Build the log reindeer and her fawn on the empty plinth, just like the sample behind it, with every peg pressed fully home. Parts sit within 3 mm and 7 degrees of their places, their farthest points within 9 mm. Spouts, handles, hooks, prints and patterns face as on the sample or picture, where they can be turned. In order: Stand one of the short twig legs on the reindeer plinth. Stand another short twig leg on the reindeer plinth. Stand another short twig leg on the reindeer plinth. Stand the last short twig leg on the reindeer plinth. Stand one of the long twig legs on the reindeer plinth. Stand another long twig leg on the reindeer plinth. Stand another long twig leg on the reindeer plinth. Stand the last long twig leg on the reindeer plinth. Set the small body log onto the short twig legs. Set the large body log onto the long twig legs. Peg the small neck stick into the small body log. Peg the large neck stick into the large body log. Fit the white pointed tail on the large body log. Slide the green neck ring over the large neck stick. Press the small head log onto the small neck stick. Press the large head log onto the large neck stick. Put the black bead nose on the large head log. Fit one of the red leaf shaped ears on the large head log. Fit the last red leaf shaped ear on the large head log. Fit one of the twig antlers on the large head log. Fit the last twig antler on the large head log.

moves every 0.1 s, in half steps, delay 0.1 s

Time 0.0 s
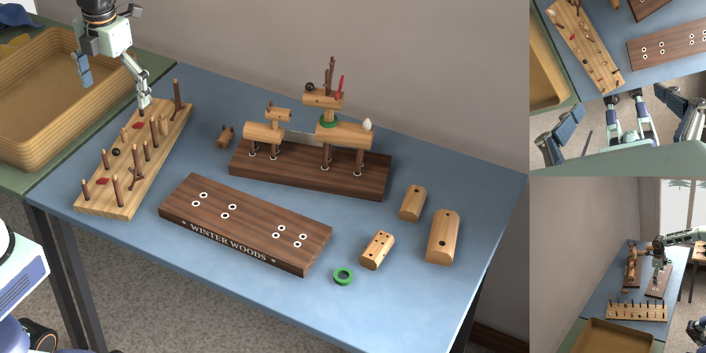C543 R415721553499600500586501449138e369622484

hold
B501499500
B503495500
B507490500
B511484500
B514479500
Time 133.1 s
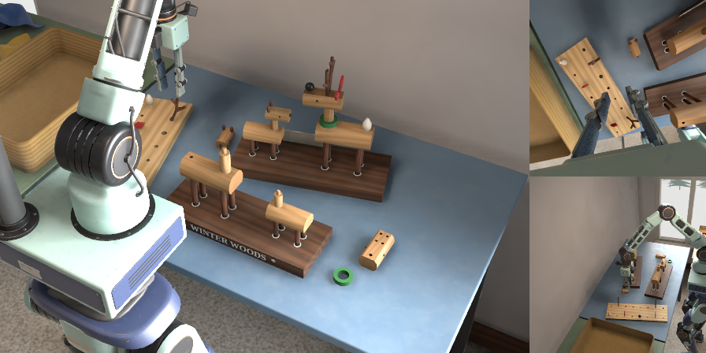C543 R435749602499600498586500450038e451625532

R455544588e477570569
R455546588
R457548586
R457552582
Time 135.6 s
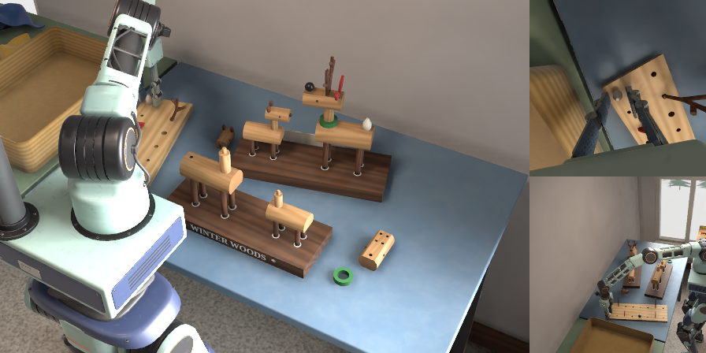C543 R413788644500600500587500450038e429684564

hold
hold
hold
hold
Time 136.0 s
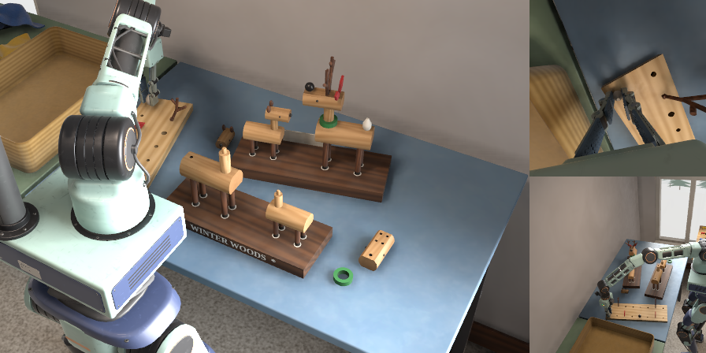C543 R413788644499600500587500450019e429684564

hold
R499480502
R501456498
R505438484
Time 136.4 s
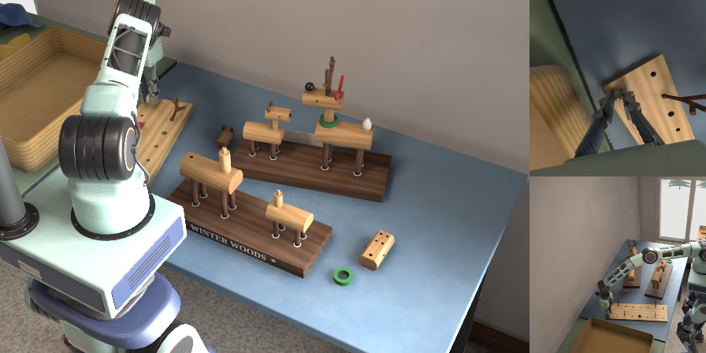C543 R413786644499600500587500450019e429683564

R513436465e539414480
R521436445e547398471
R529442426
R532448416
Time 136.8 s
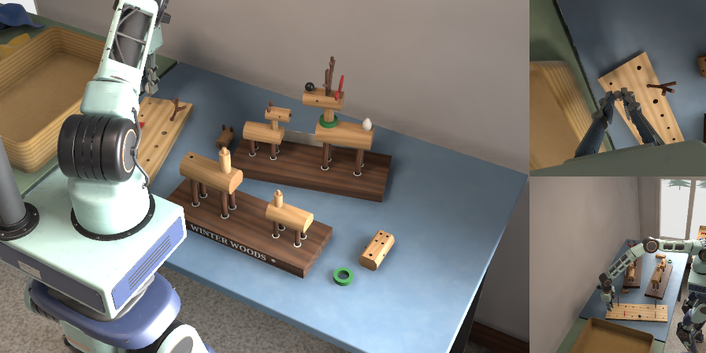C543 R416773637500600500587500450019e436665560

R533456415
R532460413
R534462410497498501500
R534466410
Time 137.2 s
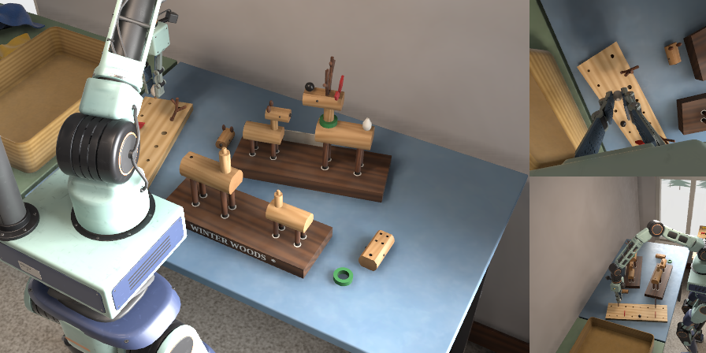C543 R423763618500600501586500450019e444643549

R534468410
R534470410
R536472411
R536474411e519452436
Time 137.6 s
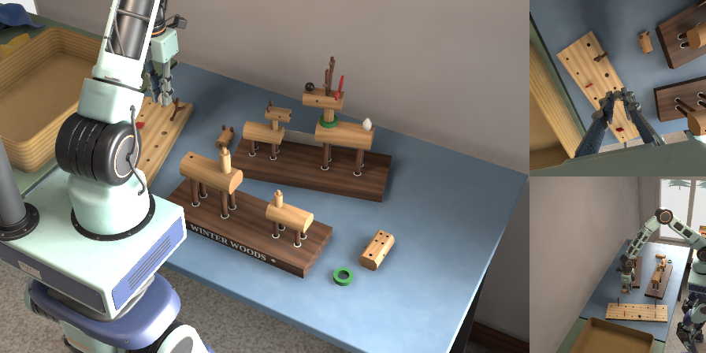C543 R431756599500600501587501450019e449628535

R535474408
R538476408497500501500
R536478407
R537482409
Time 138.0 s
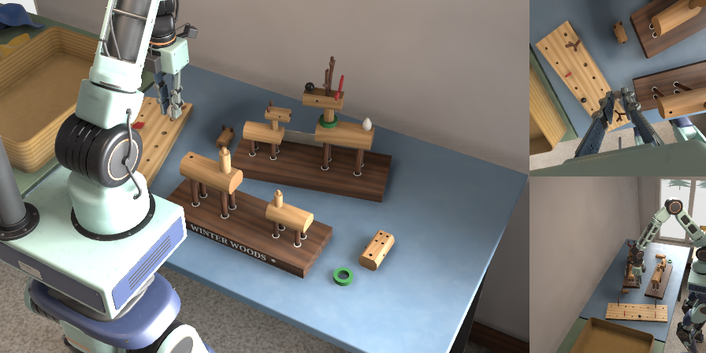C543 R439750579500600500587500450019e451616520

R538484408
R538488408
R533494415
R526504434
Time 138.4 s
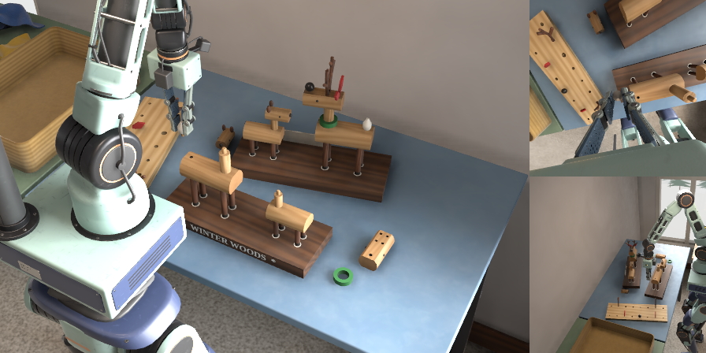C543 R448747558499600500587500450019e450608504

R516514456
R510512478
hold
R500500500498500499500
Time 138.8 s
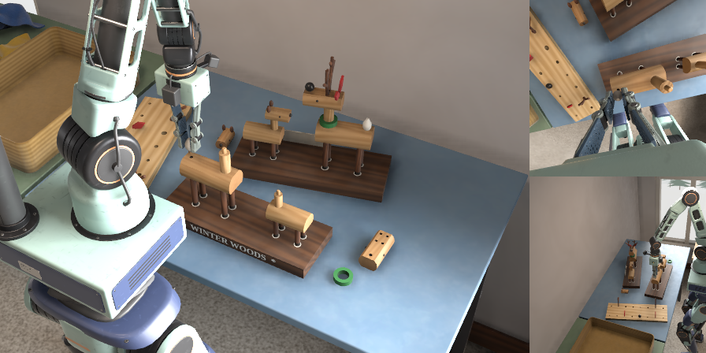C543 R452749548499600499587500450019e449606499

hold
hold
R502506501
R502512501500498500500
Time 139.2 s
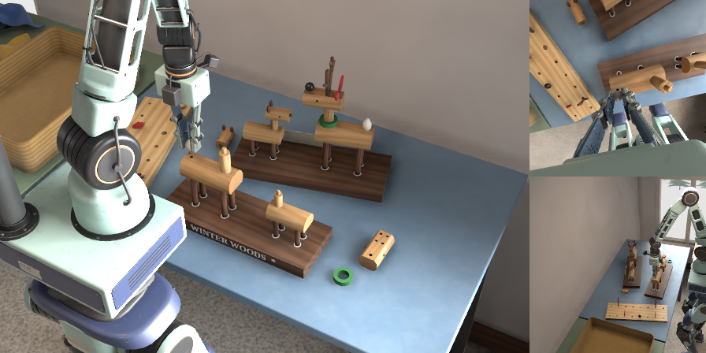C543 R452749548500600499587499450019e449607499

R499514502
R500512500
R500510500
R500510500
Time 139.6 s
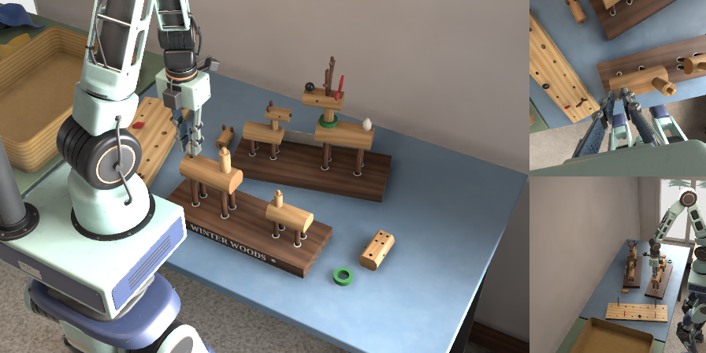C543 R452751548500600498587499451019e451608501

hold
hold
hold
R500512500
R500518500
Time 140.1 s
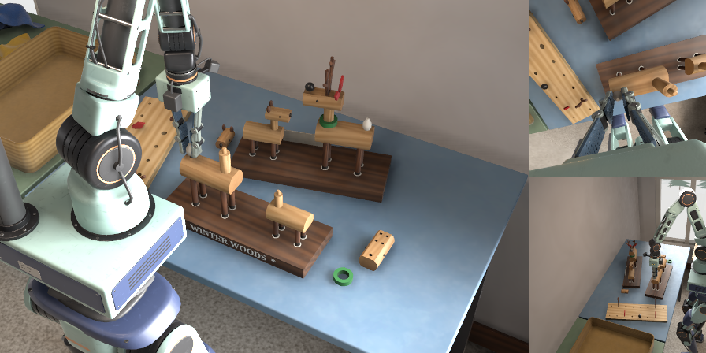C543 R452752548500600498587499451018e451608502

R500520500
R500518500
R500516500
R500516500
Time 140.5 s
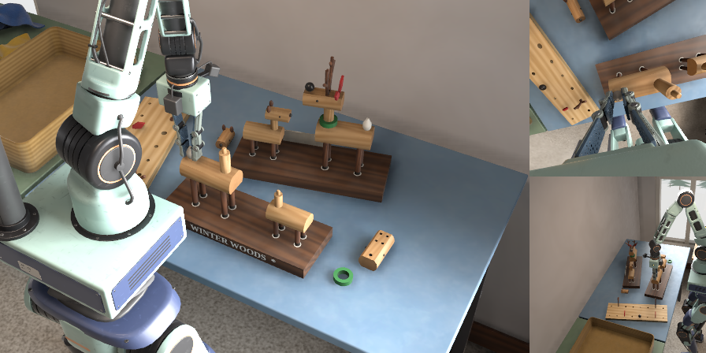C543 R452754548500600499587499451019e452609504

R500516500
hold
hold
hold
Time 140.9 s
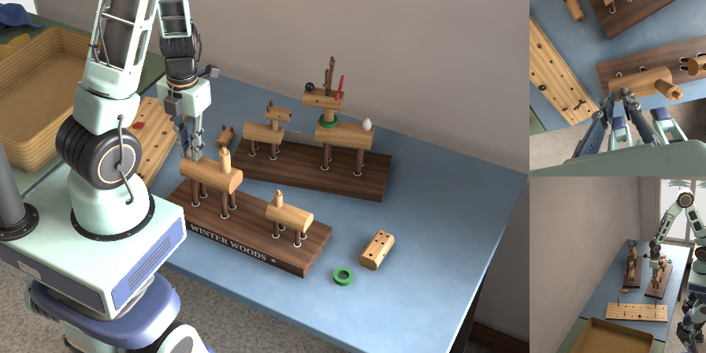C543 R452755548500600499587499451018e452609505

R500506500
R500502500500500500520
R500500500
hold
R500500500
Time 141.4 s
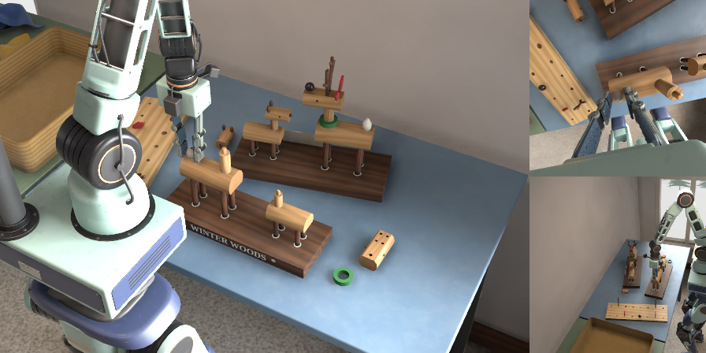C543 R452755548500600499587499451035e452609505

hold
hold
R500476500
R502450501
R507430497
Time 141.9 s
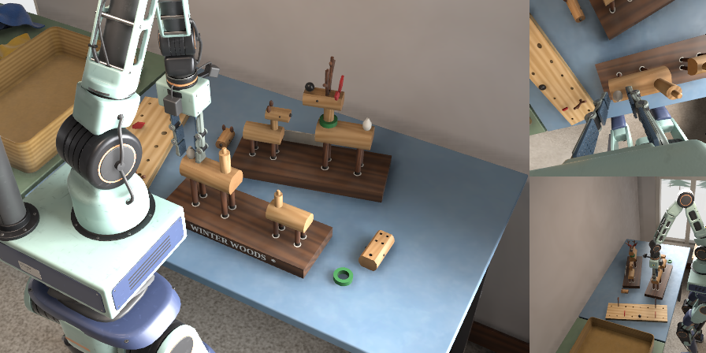C543 R452753548500600499587499451038e451608503

R514424490500502500524
R536434473
R560452458497500501500
R578474445
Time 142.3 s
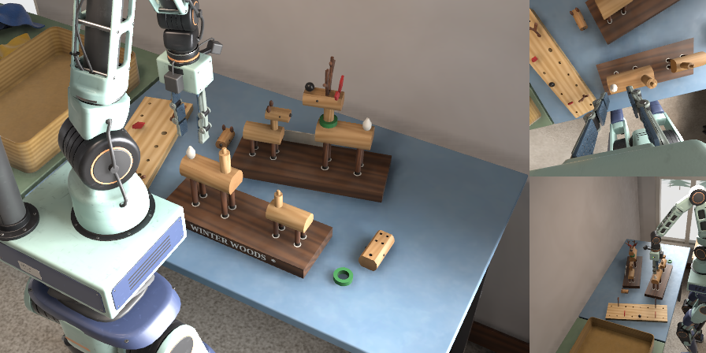C543 R456738545500600500587499450046e441602489

R589490439
R589502436
R588510437
R589518439
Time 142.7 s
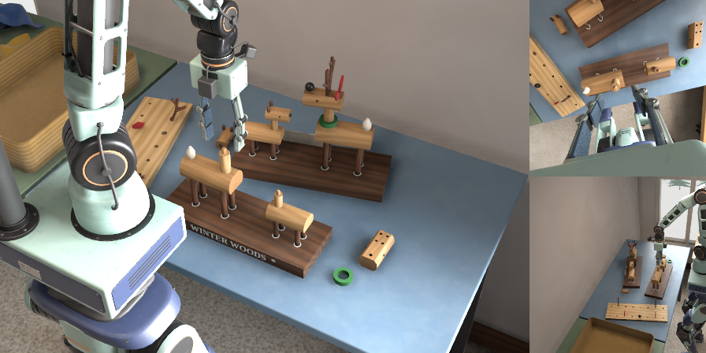C543 R474735533499600499587500450062e440601484

R590524437
R587530439e561514487
R585534438
R584538442
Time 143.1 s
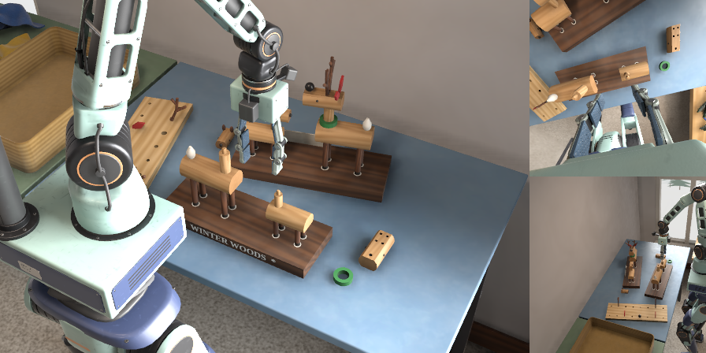C543 R493739520499600499587500451062e451604482

R582542443
R581548445
R578552445501500498500
R574558448
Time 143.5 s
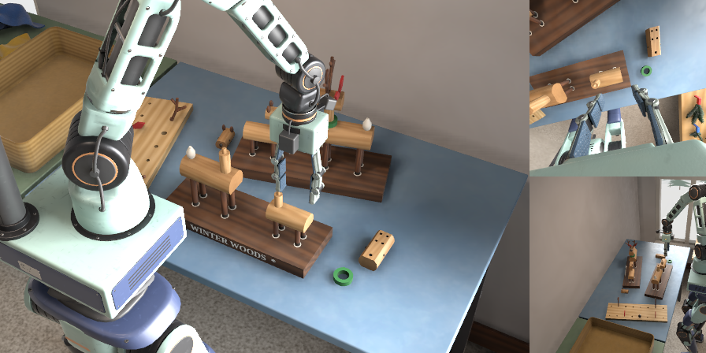C543 R511748508499600499587500450062e467610479

R573564449
R566574457
R555582462
R540590471
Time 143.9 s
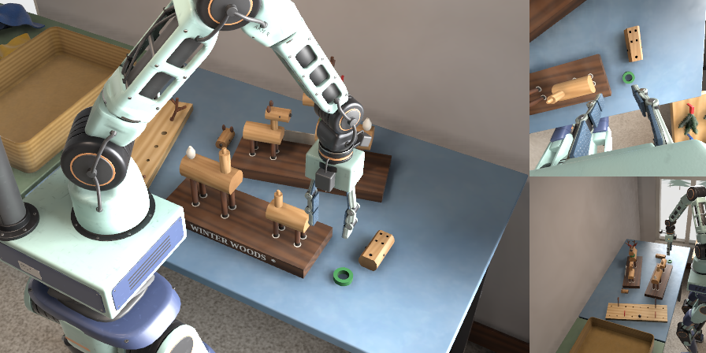C543 R527763497499600500587501451062e483621475

R528592482
R513582494
R503560499
R499530502
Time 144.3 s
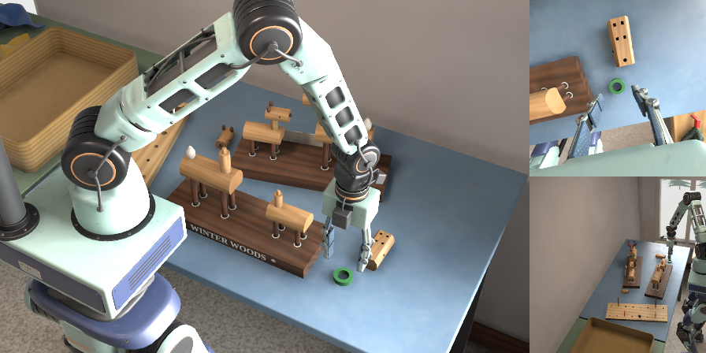C543 R533782492499600499587501451062e497634475

hold
R499500502
hold
hold
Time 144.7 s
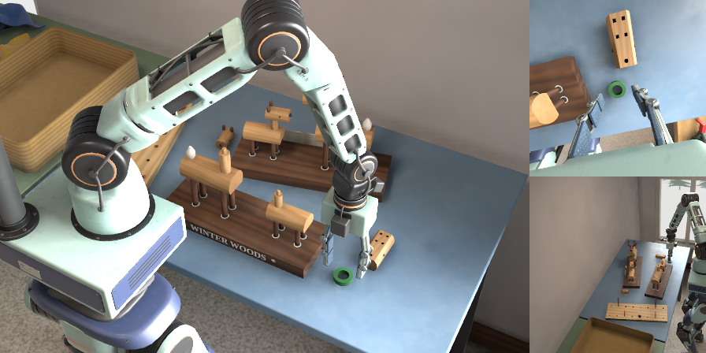C543 R533785492500600499587500451062e499637477

hold
R500518500
R502536501
R501538503
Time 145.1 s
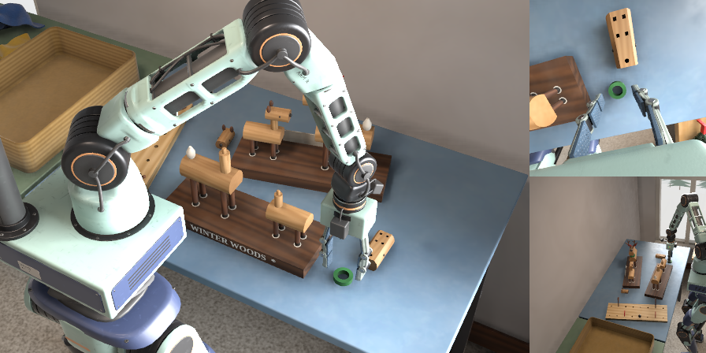C543 R533788492500600499587500450062e499638477

R499528502
R500516500
R500506500
hold
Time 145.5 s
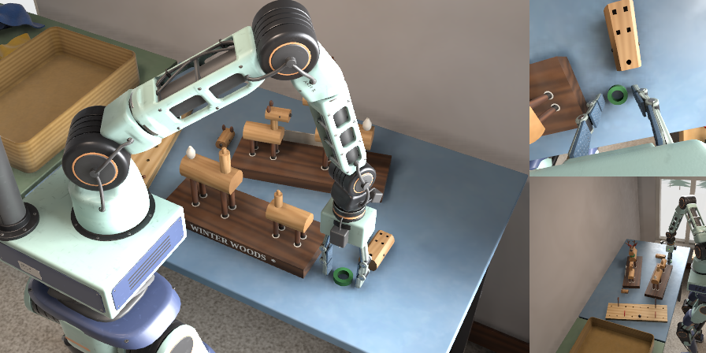C543 R534793493500600499587500450062e502643479

R500500500502500501460
R500500500502500501460
R500500500500500500460
R499500502500500500460
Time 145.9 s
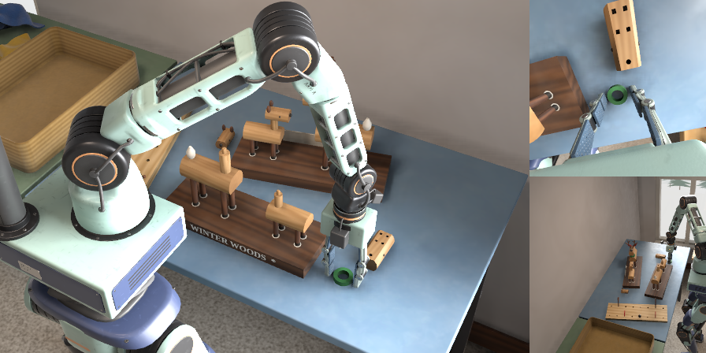C543 R533793493499600500587501450046e503643478

R500500500500500500460
R501500498500500500490
R500500500500500500490
R500500500500500500490
R500500500
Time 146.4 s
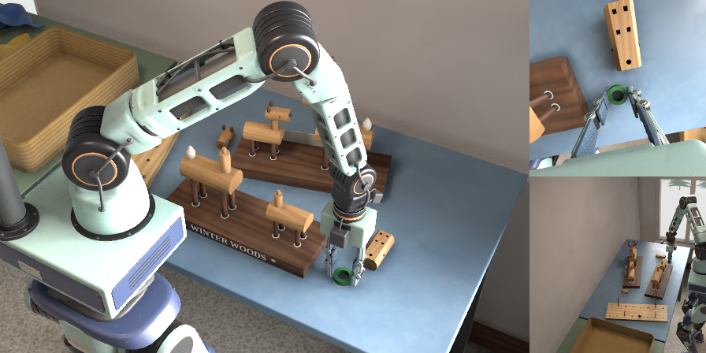C543 R533793493499600500587500451041e503643478

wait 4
R500476500
R499448502
R491422506
R480408513
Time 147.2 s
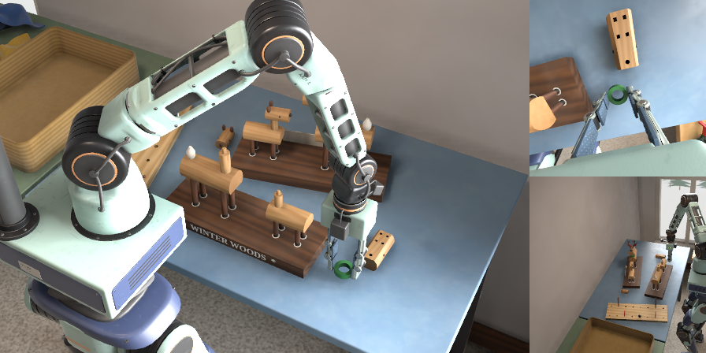C543 R533786493500600500587500450041e500639477

R468406524
R455408533e432432502
R445418538e432438506
R439424544e429442511
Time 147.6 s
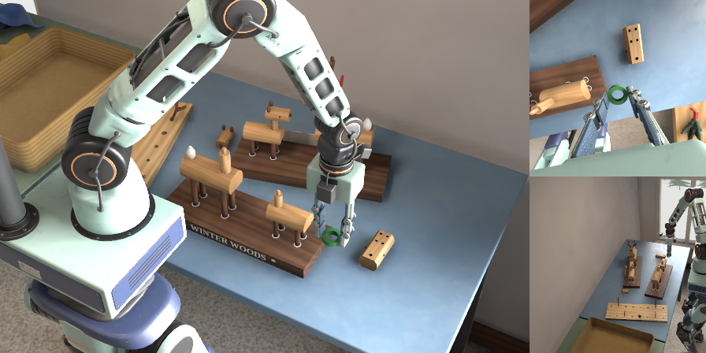C543 R525765499500600500587500451041e486623477

R434432548e428450513
R429436552e426456515
R425440554e425460514
R424446556e428466513
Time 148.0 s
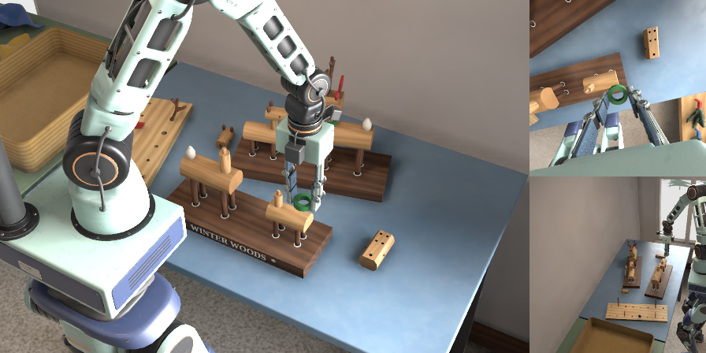C543 R510751509500600500587500450041e469611480

R423450557e428470513
R422456559e431476511
R419460560e435480508
R416464560
